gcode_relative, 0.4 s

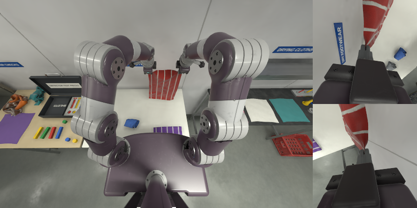R 542 -161 1282, 41 0 -91, 91 -2 41, 3. L 543 46 1280, 42 0 -91, -91 2 -42, 2. Base. Head 0 60. Camera 9 -1 1776, 50 0 -87, 0 -100 0

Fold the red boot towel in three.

T1 G91 G1 X0.7 Y0.0 Z1.1 A-0.1 B-0.2 C0.2 S2.1
T2 G91 G1 X0.1 Y0.3 Z1.0 A0.0 B-0.1 C0.6 S1.9
